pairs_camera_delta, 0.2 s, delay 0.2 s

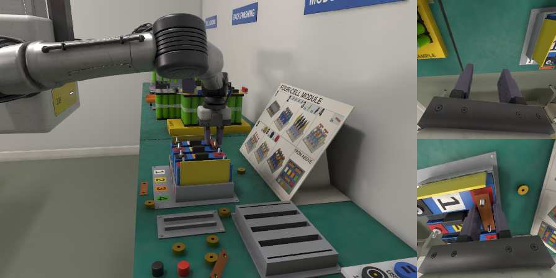R 15 2 933, -3 95 32, 98 -4 19, 26. L -73 -186 1103, -2 95 32, -6 32 -95, 46. Base. Camera 1164, 2 -95 -32

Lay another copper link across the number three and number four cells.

R: position x=+0 y=-2 z=+0 rotation rx=+0.1 ry=-0.1 rz=+0.0 grip=+8 | L: position x=+0 y=+0 z=+0 | base forward=+0 left=+0 turn_left=+0.0
